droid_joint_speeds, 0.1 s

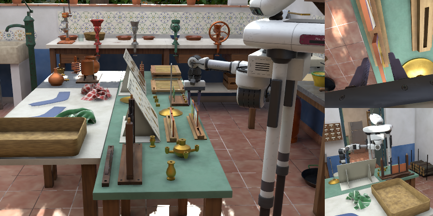R joints 88 94 -88 88 -87 92 -120, 647 -396 105, 0 -1 -100, 87 49 0, 40. Torso joints 567. Base. Camera -144 1582 690, 43 -86 -28, -89 -45 1

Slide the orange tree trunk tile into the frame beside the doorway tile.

[0.00, -0.02, -0.02, 0.00, -0.01, -0.02, 0.00, 1.00, 0.000, 0.000, 0.000, 0.00]
